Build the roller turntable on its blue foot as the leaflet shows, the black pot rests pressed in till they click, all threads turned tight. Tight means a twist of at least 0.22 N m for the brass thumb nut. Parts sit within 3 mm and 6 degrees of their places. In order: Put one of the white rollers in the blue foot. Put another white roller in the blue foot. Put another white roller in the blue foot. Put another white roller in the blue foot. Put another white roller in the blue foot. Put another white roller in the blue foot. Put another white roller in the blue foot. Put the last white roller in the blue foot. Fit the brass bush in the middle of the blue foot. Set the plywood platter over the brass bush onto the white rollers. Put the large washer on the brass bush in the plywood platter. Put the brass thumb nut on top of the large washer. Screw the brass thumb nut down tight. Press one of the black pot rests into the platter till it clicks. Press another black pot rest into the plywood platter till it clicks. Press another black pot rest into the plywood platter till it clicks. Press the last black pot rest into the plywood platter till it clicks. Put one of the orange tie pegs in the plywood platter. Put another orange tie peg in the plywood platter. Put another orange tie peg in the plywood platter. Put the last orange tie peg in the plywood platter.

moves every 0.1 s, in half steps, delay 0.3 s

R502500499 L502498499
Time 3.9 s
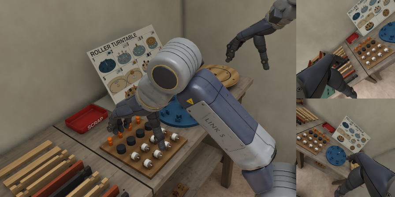C532 R569584426500600500426500567096t515488623i521606624m504606625r487607622l472604602e606583355 L488592357500600500574500433096t515512623i521394624m504394625r487393622l472396602e550598317

hold
L501494502501502502500
L495486505503504503500e487496491
L489478507505504505500e477494483
R504498499 L485474506506506507500e471492477
L485472506504510509500e467488469
L484472502504510509500e465484460
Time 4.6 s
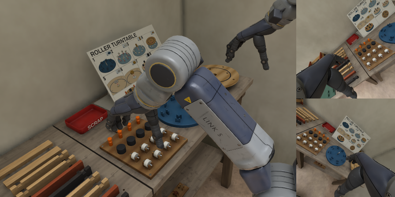C532 R569584426500600500426500567096t515488623i521606624m504606625r487607622l472604602e606583355 L487590358499600501573502432096t515512623i521394624m504394625r487393622l472396602e549598316

L487476497503510505500e465482451
L490484492501510504500e467480445
L492492486499508502500e472478439
L496500478498508499500e479478435
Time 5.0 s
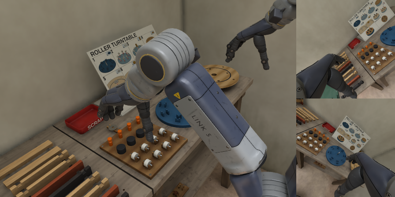C532 R569584426500600500426500567096t515488623i521606624m504606625r487607622l472604602e605583355 L482584359493600505568508427096t515512623i521394624m504394625r487393622l472396602e542595309

L500508475497506495500e485478436
L503514472496504493500e493478440
L505516472496502493500e496480447
L508516475496502493500e501484456
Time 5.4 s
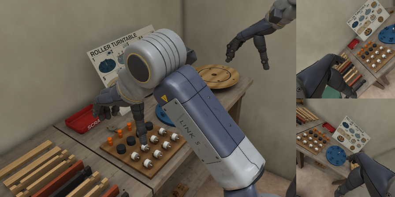C532 R569584426500600500426500567096t515488623i521606624m504606625r487607622l472604602e605583355 L480583355493600504563507423096t515512623i521394624m504394625r487393622l472396602e536590296

L508514481497502495500e502488467
L505506488497500497500e501492479
L505502495e500496492
R502500501
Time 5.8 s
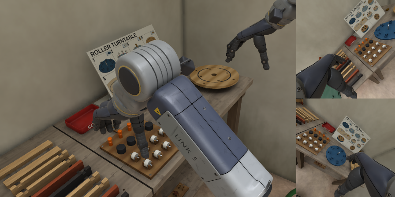C532 R569584426500600500426500567096t515488623i521606624m504606625r487607622l472604602e605583355 L481588349499600501561501421096t515512623i521394624m504394625r487393622l472396602e535586282

hold
hold
hold
hold
L504496499
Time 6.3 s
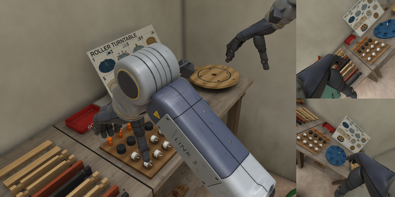C532 R569584426500600500426500567096t515488623i521606624m504606625r487607622l472604602e605583355 L481588348500600500562500421096t515512623i521394624m504394625r487393622l472396602e535585281

L506496500
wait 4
R502498501501500502500
R499494504
R496490509501500504500e493502512
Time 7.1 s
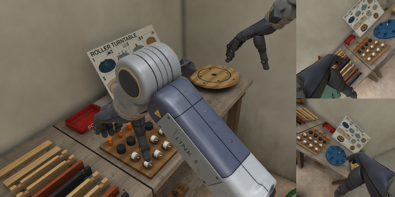C532 R569584426500600500426500567096t515488623i521606624m504606625r487607622l472604602e605583355 L482588348500600500562500421096t515512623i521394624m504394625r487393622l472396602e535585281

R493486514503500505500e492504519
R493484520504500507500e489504521
R490478523504500509500e486504526
R488474526505500511500e485504531
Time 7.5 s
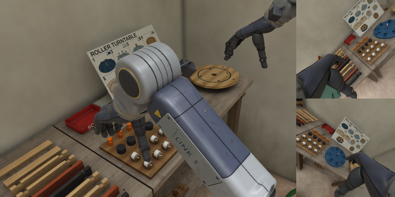C532 R567582428498600502426497567096t515488623i521606624m504606625r487607622l472604602e604583358 L482588348500600500562500421096t515512623i521394624m504394625r487393622l472396602e535585281

R487472530507500513500e486506535
R488468534509500512500e486506541
R489466536509500512500e487506547
R489464538509500512500e489506553
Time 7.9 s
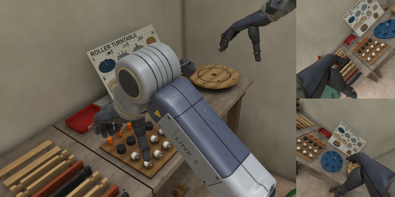C532 R564578433491599505426490567096t515488623i521606624m504606625r487607622l472604602e602584362 L482588348500600500562500421096t515512623i521394624m504394625r487393622l472396602e535585281

R492464541509498512500e492506556
R495462543511498512500e495506559
R497462542513498509500e500508562
R499464544512496507500e503508565
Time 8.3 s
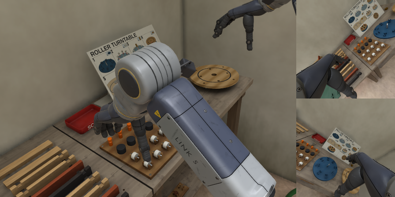C532 R561570441483598512427479565096t515488623i521606624m504606625r487607622l472604602e599585372 L482588348500600500562500421096t515512623i521394624m504394625r487393622l472396602e535585281

R501468543512496507500e509508566
R505472542512496505500e515508566
R509476541511496503500e522508567
R513480540513496501500e528508567
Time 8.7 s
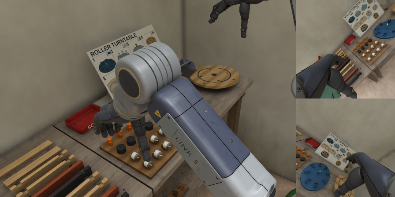C532 R559562451476595520427469561096t515488623i521606624m504606625r487607622l472604602e598586386 L482588348500600500562500421096t515512623i521394624m504394625r487393622l472396602e535585281

R515486540510496499500e534508566
R518494537507496496500e537506563
R522500536507494494500e542506559
R523508533504494493500e550506555
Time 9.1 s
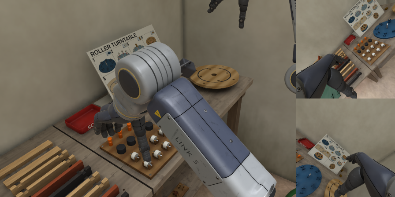C532 R561557462475592529425463555096t515488623i521606624m504606625r487607622l472604602e604588405 L482588348500600500562500421096t515512623i521394624m504394625r487393622l472396602e535585281

R527514530502496491500e552506550
R530520529500496492500e555506544
R534526526497496490500e558504539
R535530522496496491500e558502530
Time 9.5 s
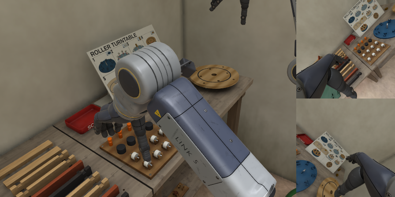C532 R565558469479593531422465551096t515488623i521606624m504606625r487607622l472604602e612589415 L482588348500600500562500421096t515512623i521394624m504394625r487393622l472396602e535585281

R536534519493498489500e559502526
R539536517491498490500e558502522
R540538512489498490500e556502518
R540538510487498491500e555502512
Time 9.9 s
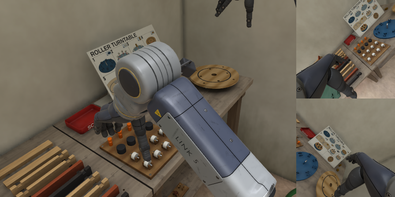C532 R572564474485595528418472550096t515488623i521606624m504606625r487607622l472604602e625590423 L482588349500600500562500421096t515512623i521394624m504394625r487393622l472396602e535585281

R539538508487500491500e552500507
R538538504488500493500e549502504
R537536501488500493500e546502500
R535534499488500495500e541502498
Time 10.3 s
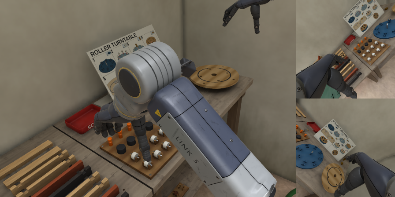C532 R581573477492598519415483550096t515488623i521606624m504606625r487607622l472604602e637591427 L482588349500600500562500421096t515512623i521394624m504394625r487393622l472396602e535585281

R532530498488500495500e536500497
R530528496489500497500e531500498
R526524495489502497500e526500497
R521520494491502496500e522500496
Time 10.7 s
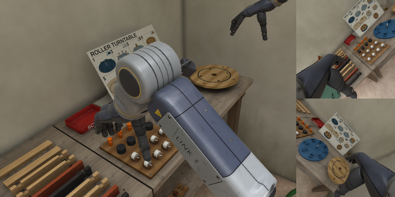C532 R588581477497599510415492552096t515488623i521606624m504606625r487607622l472604602e648591427 L482588349500600500562500421096t515512623i521394624m504394625r487393622l472396602e535585281

R517514495493500498500e518498497
R515512496494500500500e514500496
R512508497e510500497
hold
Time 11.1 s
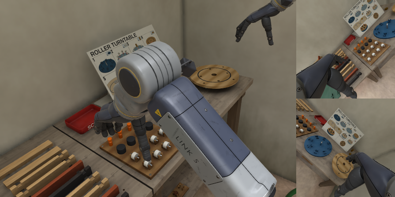C532 R593587475500600503415498553096t515488623i521606624m504606625r487607622l472604602e654591426 L482588349500600500562500421096t515512623i521394624m504394625r487393622l472396602e535585281

hold
R501498498500500500500
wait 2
R503498497
hold
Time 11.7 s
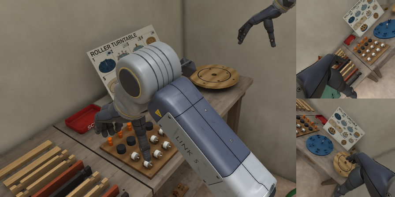C532 R595588475500600500415500553096t515488623i521606624m504606625r487607622l472604602e656591425 L482588349500600500562500421096t515512623i521394624m504394625r487393622l472396602e535585281

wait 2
B503499500
B510495500
B520489500
B530484500
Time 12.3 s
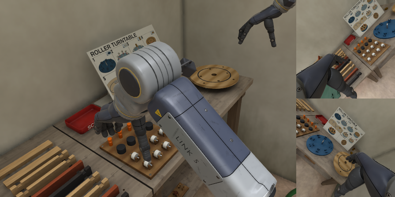C532 R595588475500600500415500553096t515488623i521606624m504606625r487607622l472604602e656592425 L482588349500600500562500421096t515512623i521394624m504394625r487393622l472396602e535585281

B539480499
B546477499
B550475500
B552473500
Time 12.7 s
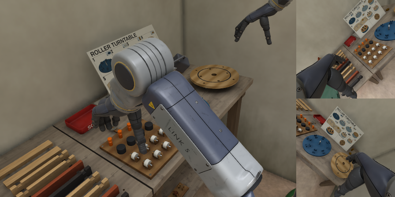C532 R592587485500600501415499553096t515488623i521606624m504606625r487607622l472604602e651592439 L478588358500600500562500421096t515512623i521394624m504394625r487393622l472396602e530585295

B553473499
B552473499
B549475500
B544478500
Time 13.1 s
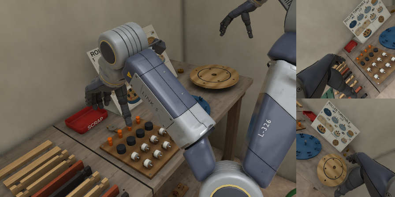C532 R582588510500600500415500553096t515488623i521606624m504606625r487607622l472604602e642591463 L469588384500600500562500421096t515512623i521394624m504394625r487393622l472396602e521585319

B538481499
B530485499
B520490500
B509495500
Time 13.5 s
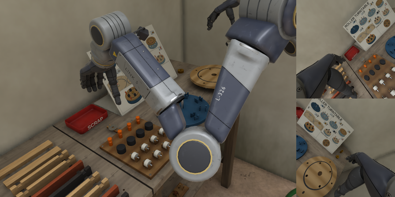C532 R575588530500600500415500553096t515488623i521606624m504606625r487607622l472604602e636592479 L461588404500600500561500421096t515512623i521394624m504394625r487393622l472396602e514585336

hold
hold
hold
hold
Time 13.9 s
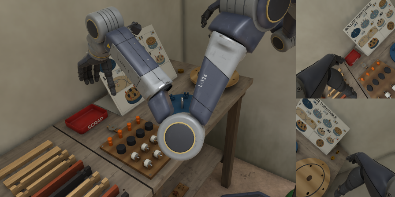C532 R571588540500600500415500553096t515488623i521606624m504606625r487607622l472604602e632592489 L457588415500600499561499421096t515512623i521394624m504394625r487393622l472396602e511585346

hold
hold
hold
hold
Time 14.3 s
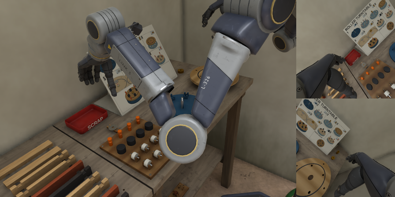C532 R572588539500600500415500553096t515488623i521606624m504606625r487607622l472604602e632592489 L458588413500600500561500421096t515512623i521394624m504394625r487393622l472396602e511585346

hold
hold
R500506500 L500504500
R500518500e500518500 L500518500e498518501
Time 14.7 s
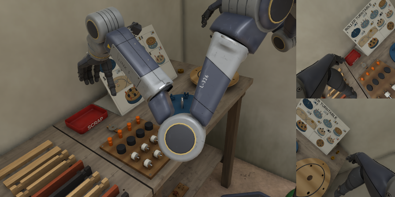C532 R572588539500600500415500553096t515488623i521606624m504606625r487607622l472604602e632592489 L458588414500600500561500421096t515512623i521394624m504394625r487393622l472396602e511585346

R502534499e501534502 L502534499e498536501
R502544499e499544498 L504546499e502544501
R502546499e498544494 L502546499e504544501
R501544498e499542496 L501542498e502542501
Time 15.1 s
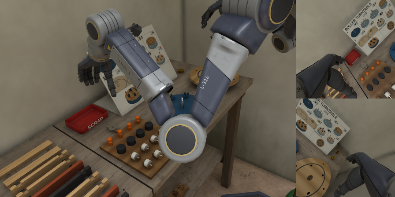C532 R572590539500600500415500553096t515488623i521606624m504606625r487607622l472604602e632593489 L457590414500600500561500421096t515512623i521394624m504394625r487393622l472396602e511587346

R501540498e500540500 L501540498e500540500
R502530499e500536508 L502532499e494536500
R502514499e501524512 L502516499e487522499
hold
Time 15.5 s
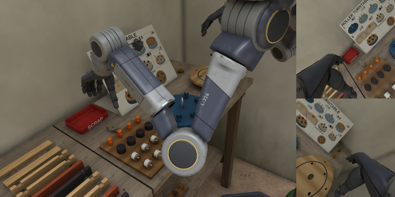C532 R572600539500600500415500553096t515488623i521606624m504606625r487607622l472604602e632603488 L458600414500600500561500421096t515512623i521394624m504394625r487393622l472396602e512597346

hold
R503500497
hold
hold
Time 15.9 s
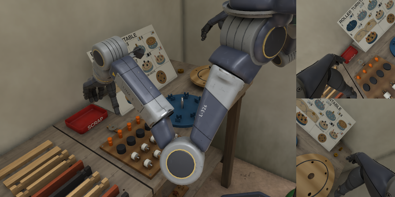C532 R572605539500600500415500553096t515488623i521606624m504606625r487607622l472604602e632608490 L458605414500600500561500421096t515512623i521394624m504394625r487393622l472396602e510602346

Lm500503500
Li498500500m500520498r500513502l500503502
Li496500500m500547483r501546492l502524507
Li495500500m502554459r502560468l506556494
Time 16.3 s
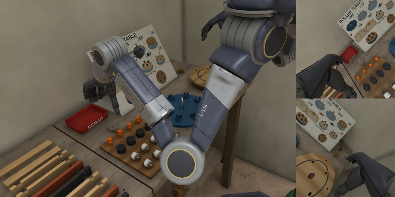C532 R572605539500600500415500553096t515488623i521606624m504606625r487607622l472604602e632608489 L458605414500600500561500421096t515512623i521394624m504394625r487393622l472396602e510602346

Lm502536455r502547450l507559464
Li498500500m502513470r502518457l504535454
Lr501503478l501506469
Lm500501496l500499487
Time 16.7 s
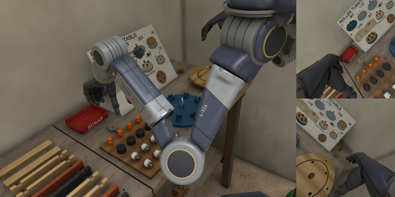C532 R572605539500600500415500553096t515488623i521606624m504606625r487607622l472604602e632608489 L458605414500600500561500421073t515512623i516396624m506454586r489457590l478454594e510602346

Lr500500498l500499496
Lr500500498
Ri501500500r500487501l500497502 Ll501500499
Ri502500500m501500500r500460494l502476507 Ll501500499
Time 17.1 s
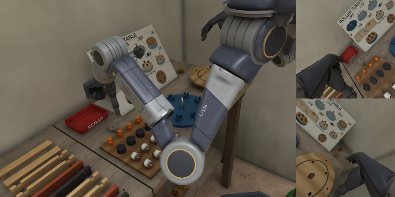C532 R572605539500600500415500553096t515488623i521606624m504606625r487607622l472604602e632608489 L458605414500600500561500421072t515512623i515394624m506456575r490460568l478461561e510602346

Ri502500500m502500500r502440468l506444494
Rm502500500r503452451l507441464
Rr502479456l504465454
Rr501496477l501494469
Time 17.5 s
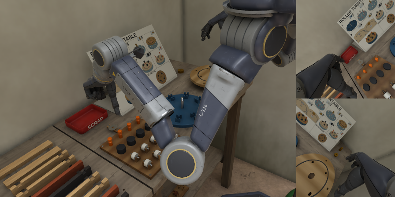C532 R572605539500600500415500553096t515488623i523605624m505606625r487561612l474573609e632608489 L458605414500600500561500421072t515512623i515394624m506457574r490460566l479461560e510602346

Rl500501487
Rt500501501i500497501m500498500r500500497l501501495 Lt500498500i500501500
R506506498t500510501i500487501m500490500 L512504499500508500500t500490502i500509502
R514518496500498500500t500513501i500486501m500488500 L525512500500518500500t500487501i500512501
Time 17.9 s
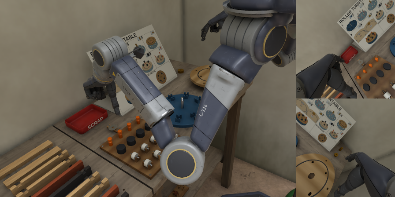C532 R572605539500600500415500553096t515488623i523606624m506606625r490540568l478539563e632608489 L458605414500600500561500421072t515512623i515394624m506457574r490460566l479461560e510602346

R521530494500496500500t500515501i501489500m500488500 L548524500500532500500t500486501i500515501
R527540493500496500500t500513500i501490500m500488500 L568538501500548500500t500489500i500512500
R525536493500496500500t500513500i500489500m500488500 L585548502500562500500t500489500i500512500
R519526495t500513500i500489500m500488500 L596554502500570500500t500488500i500512500
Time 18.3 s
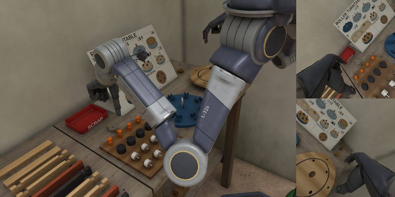C532 R573608539500600500415500552080t515499624i523592626m506596625r490540566l479539560e633609487 L461607414500600500553500415055t515501625i515406625m506457574r490460566l479461560e512603346

R510514499500498500500t500506500i500494500m500492500 L598556503500572500500t500489500i500512500e555524506
R504506499t501516498i499493499m500492499r500500498l500500499 L600556503500572500500t500491500i500505500e552520507
R502500499t500501500i500496500m500496500r500501500l500500499 L598556501499572498500t500501500i500502500
Rt500505499i500495499m500496499r500501500 L596556502499572498500t501486497i502518496m500500499r500500499l500500499
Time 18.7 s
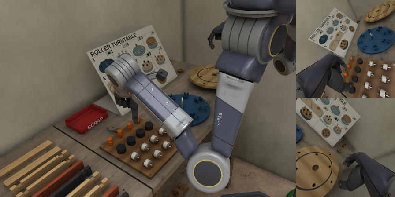C532 R578615538500600500413500550049t515515624i524579626m506580625r490540566l479539560e633613479 L480618414499600500508500400032t515486625i515422626m506457574r490460566l479461560e525610347

Rt499496500i501500500m500499500r500500501l500500501 L587550502499564498500t500497500i500503500m500500501r499500500l500500499
Rt500498500i500501500 L573542502500554500500t501482496i501516496m500500499r500500499l500500499e523504500
L548534500500536500500t499504501i498493502m500500501r500500501l500500501e506494484
L524528496499516498500i499493501l500500501e501494481
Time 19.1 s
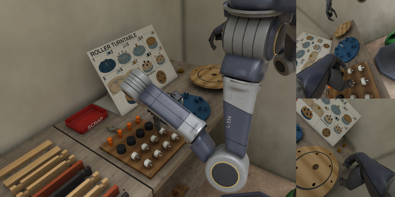C532 R578615538500600500413500550037t515522624i524573625m506574625r490541566l479539559e633613479 L502630415500600500455500411015t516476624i517435624m506457573r490460566l479461559e536614350

L509518496499506498500e499496488
hold
L500500500t500501500
L500500500
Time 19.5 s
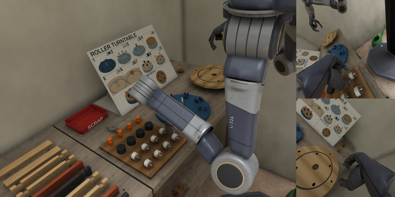C532 R578615538500600500413500550040t515520624i524574625m506574625r490540566l479539560e633613479 L511637416500600500436500423018t515477624i515430625m506457574r490460566l479461560e540614348

hold
hold
hold
L499500496
hold
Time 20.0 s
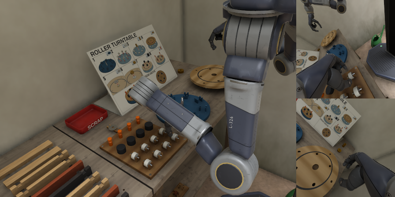C532 R578615538500600500413500550040t515520624i524574625m506574625r490540566l479539560e633613479 L511638416500600500436500423021t515478624i515429625m506457575r490460566l478461560e540614347

hold
L502516499e498494486
L504532499501500502500e497488474
L503532497e495488474
L501526498t501495500i500503500e495492483
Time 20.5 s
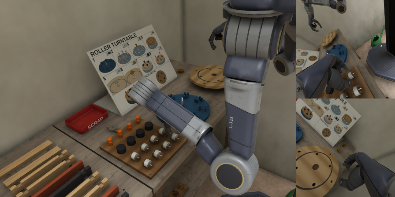C532 R578615538500600500413500550040t515520624i524574625m506574625r490540566l479539560e633613479 L510638416500600500436501423021t515478624i515429625m506457575r490460566l478461560e539614346

L499514498500500500500t500494500i500509500e496496493
Lt500495500i500506500
L502500499t500496500i500505500
Lt500496500i500503500
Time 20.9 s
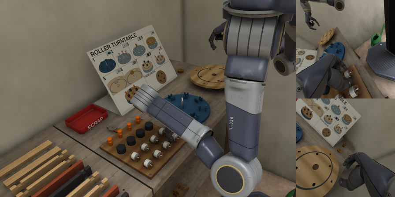C532 R578615538500600500413500550040t515520624i524574625m506574625r490540566l479539560e633613479 L511645415500600500436500423019t515477624i515429625m506457575r490460566l478461560e539612342

Lt500499500i500501500
Lt500496499i500505499m500500498r500500498l500500498
Lm500500497r500500497l501500497
Lt501494499i501506499m500500497r500500497
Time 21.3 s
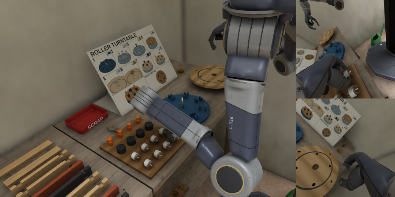C532 R578615538500600500413500550040t515520624i524574625m506574625r490540566l479539560e633613479 L511645416500600500436500423011t515472625i515435626m506457574r490460566l478461560e539612342

Lm500500497r500500497l501500497
Lm500500497
Lm500500497r500499498l500499498
hold
L501496498
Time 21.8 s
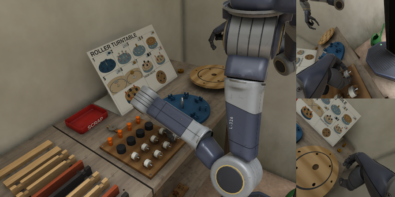C532 R578615538500600500413500550040t515520624i524574625m506574625r490540566l479539560e633613479 L511645416500600500436500423010t515472625i516436626m506457571r490460563l479461557e539612342

L501482498i500506498m500499499r500499499e483492490
L500466500e463480479
L503444510500498500500e442472476
L508430523500492500500e444480492
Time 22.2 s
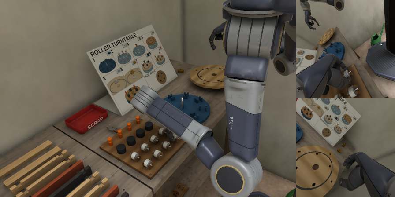C532 R578615538500600500413500550040t515520624i524574625m506574625r490540566l479539560e633613479 L511644415500600500436500423010t515472625i516437626m506456568r490459561l479460555e538611341

L514444544500466500500
L519466565500436500500
L526484582500422500500
L528496592500418500500e543532555
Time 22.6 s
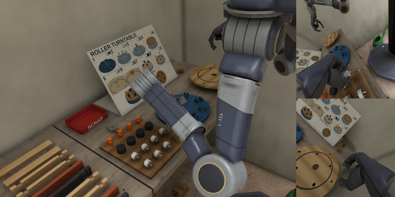C532 R578615538500600500413500550040t515520624i524574625m506574625r490540566l479539560e633613479 L512631421500600500445500416011t515472625i515437625m506456567r490459560l479460555e529608340

L527500596502418501500e543532569
L525498597502420501500e559534592
L525498595502422501500
L526500592501424502500t499494499i501505499
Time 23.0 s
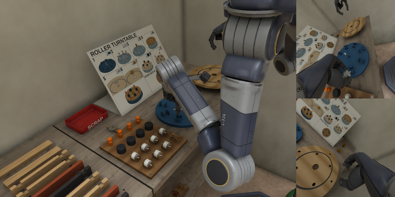C532 R578615538500600500413500550040t515520624i524574625m506574625r490540566l479539560e633613479 L517630441500600499503499400011t515472625i515437625m506456567r490459560l479460555e539616352

L528500590500424500500e637490629
L528500592500422500500e626466624
L523502589499422502500e613446617
L524508585499424502500e592436608
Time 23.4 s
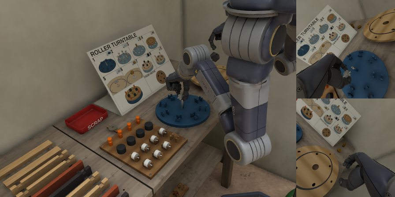C532 R578615538500600500413500550040t515520624i524574625m506574625r490540566l479539560e633613479 L523629462501600500558499419011t514472625i515436626m506456567r490459560l479460555e563618379

L523518571501438502500
L515536550501460502500e533460553
L510544529501478502500e522474527
L505538511t501494498
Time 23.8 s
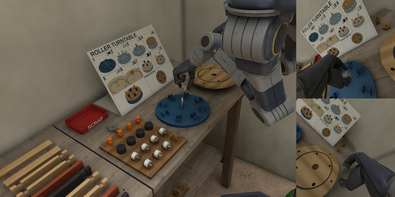C532 R578615538500600500413500550040t515520624i524574625m506574625r490540566l479539560e633613479 L527631479501600500590499457011t514471625i516436626m506456567r490459560l479460555e580609398

L502524501
hold
hold
hold
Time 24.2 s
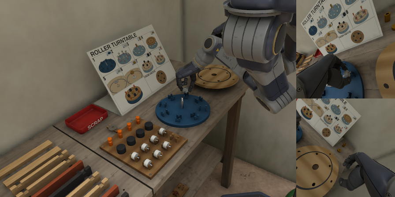C532 R578615538500600500413500550040t515520624i524574625m506574625r490540566l479539560e633613479 L529639485500600500596500471011t514471624i516436626m506456567r490459560l479460555e585603405

L501502498498500501500
L501504498496498501500
L501512498
L501520496
